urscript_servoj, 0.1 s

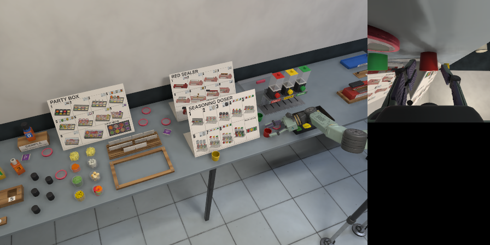R joints -90 101 113 113 -28 -82 66, 634 491 822, 24 86 -46, -96 27 0, 58. Torso joints 610. Base. Camera -262 1400 2107, 64 -25 -72, -36 -93 0
servoj([-1.5788, 1.7688, 1.9681, 1.9663, -0.4972, -1.4301, 1.1473])
rq_move(132)
set_torso([0.610])
set_base([0.000, 0.000, 0.0000])

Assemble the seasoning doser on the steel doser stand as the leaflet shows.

servoj([-1.5762, 1.7587, 1.9778, 1.9625, -0.4844, -1.4288, 1.1414])
set_base([0.000, 0.000, 0.0001])
